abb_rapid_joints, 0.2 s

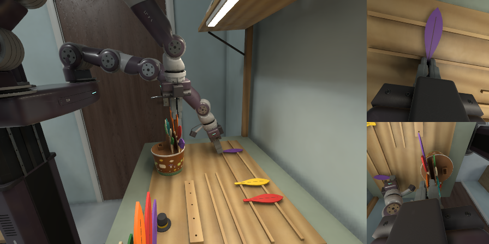R joints -18 35 23 86 16 37 83, 466 -21 257, -4 16 -99, -98 -20 0, 9. L joints -8 101 -8 43 -6 25 12, 654 119 32, 32 0 -95, 0 -100 0, 8. Torso joints 886. Base. Camera 474 -621 413, 2 96 -30, 100 -5 -6
T_ROB_R: MoveAbsJ [-17.6,34.6,23.1,85.7,16.3,36.8,82.7], vmax, fine, tool0;
T_ROB_R: g_MoveTo 8.9;
T_ROB_L: MoveAbsJ [-7.6,100.5,-7.6,43.4,-5.6,25.2,12.4], vmax, fine, tool0;
T_ROB_L: g_MoveTo 7.7;
Set_torso [885.7];
Set_base [0.0,0.0,0.0];

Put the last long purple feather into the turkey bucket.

T_ROB_R: MoveAbsJ [-16.9,32.0,22.3,86.8,15.9,38.8,81.4], vmax, fine, tool0;
T_ROB_R: g_MoveTo 9.5;
T_ROB_L: MoveAbsJ [-7.6,95.0,-6.1,49.5,-5.2,22.7,12.4], vmax, fine, tool0;
T_ROB_L: g_MoveTo 0.0;
Set_base [0.0,0.2,0.0];
